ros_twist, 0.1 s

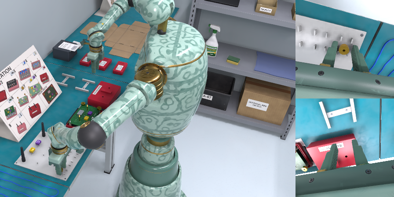R 413 -250 130, 0 -1 -100, -13 -99 1, 32. L 373 376 18, 0 0 -100, 11 99 0, 32. Base. Camera -62 1337 1226, 8 -79 -61, -98 -18 10

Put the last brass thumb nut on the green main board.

right_twist: {linear: {x: 0.000, y: 0.000, z: 0.000}, angular: {x: 0.00, y: 0.00, z: 0.00}}
right_gripper: {position: 0.032}
left_twist: {linear: {x: 0.000, y: 0.000, z: 0.000}, angular: {x: 0.00, y: 0.00, z: 0.00}}
left_gripper: {position: 0.032}
cmd_vel: {linear: {x: 0.000, y: 0.000}, angular: {z: 0.00}}
